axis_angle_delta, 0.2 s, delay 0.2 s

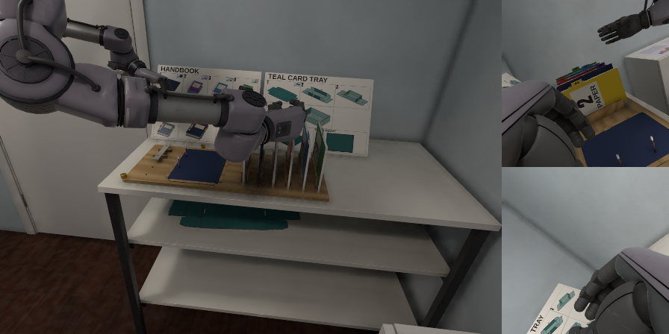R 446 -227 281, 42 91 0, 91 -42 0, 16, tips 15 31 124, 22 62 125, 5 62 126, -12 63 122, -32 64 110. L 189 160 183, 10 -42 -90, -80 50 -33, 30, tips 15 -24 124, 22 -69 126, 5 -69 125, -11 -40 66, -27 -38 60. Base. Camera 86 -845 491, 36 80 -48, 92 -38 5

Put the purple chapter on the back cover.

right position: 0.0 -0.1 0.0; rotation: 0.68 -0.38 -0.62 0.1; gripper: 1.6; thumb: 0.0 0.0 0.0; index: 0.0 0.0 0.0; middle: 0.0 0.0 0.0; ring: 0.0 0.0 0.0; little: 0.0 0.0 0.0
left position: -0.1 -0.2 0.0; rotation: -0.97 0.24 0.09 0.1; gripper: 3.0; thumb: 0.0 0.0 0.0; index: 0.0 0.0 0.0; middle: 0.0 0.0 0.0; ring: 0.0 0.0 0.0; little: 0.0 0.0 0.0
base: 2.4 4.8 -7.1
